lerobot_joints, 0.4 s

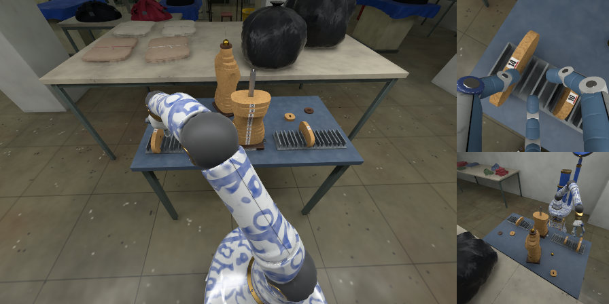R joints -44 35 -15 79 4 30 127, 642 358 146, 56 24 -79, 0 -96 -29, 39, tips 0 -28 146, 24 14 147, -23 13 146. Torso joints 342. Base. Head -7 49. Camera 18 142 644, 66 -8 -75, -12 -99 0
{"j1.pos": -43.6, "j2.pos": 35.3, "j3.pos": -14.8, "j4.pos": 78.5, "j5.pos": 3.6, "j6.pos": 30.1, "j7.pos": 127.1, "grip.pos": 27, "thumb_x.pos": 0.0, "thumb_y.pos": -27.6, "thumb_z.pos": 146.4, "index_x.pos": 24.2, "index_y.pos": 13.9, "index_z.pos": 146.5, "middle_x.pos": -23.4, "middle_y.pos": 13.3, "middle_z.pos": 146.1, "t1.pos": 342.2, "forward.pos": 0.0, "left.pos": 0.0, "turn_left.pos": 0.0, "pan.pos": -6.9, "tilt.pos": 48.6}

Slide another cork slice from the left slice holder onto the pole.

{"j1.pos": -61.6, "j2.pos": 45.7, "j3.pos": -29.1, "j4.pos": 65.9, "j5.pos": -8.6, "j6.pos": 47.3, "j7.pos": 144.2, "grip.pos": 28, "thumb_x.pos": 0.0, "thumb_y.pos": -27.7, "thumb_z.pos": 146.4, "index_x.pos": 24.6, "index_y.pos": 14.0, "index_z.pos": 146.2, "middle_x.pos": -23.1, "middle_y.pos": 13.8, "middle_z.pos": 146.3, "t1.pos": 342.2, "forward.pos": -0.1, "left.pos": 0.0, "turn_left.pos": 0.0, "pan.pos": -6.8, "tilt.pos": 48.7}
